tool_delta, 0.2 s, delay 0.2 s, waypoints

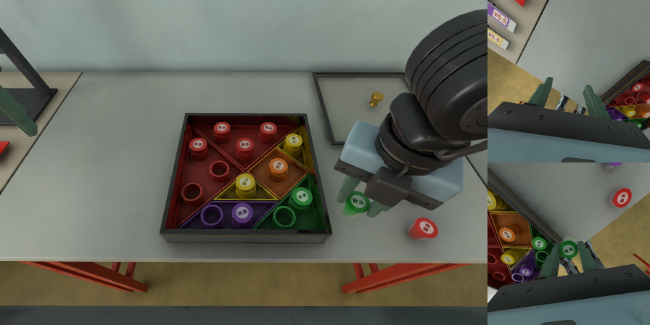R 170 313 150, 0 100 0, 87 0 -50, 34. L -341 241 219, 1 100 0, 91 0 41, 60. Base. Head 0 55. Camera 419, 0 82 58, 100 0 0

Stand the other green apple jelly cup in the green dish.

R462423511500500501498 L500500500500500500500 B500500500 E499500
